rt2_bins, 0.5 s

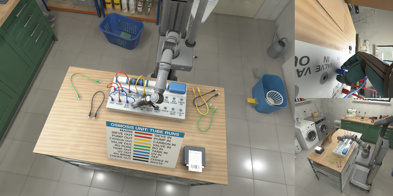R 560 -200 60, -48 -34 -81, 57 -82 0, 11, tips 11 23 104, 13 56 106, 5 38 54. Base. Camera 1078 -64 1191, -45 -5 -89, -14 99 2

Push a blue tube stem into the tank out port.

0 132 131 137 128 128 128 212 128 130 129 128 126 128 128 128 132 128 128 128
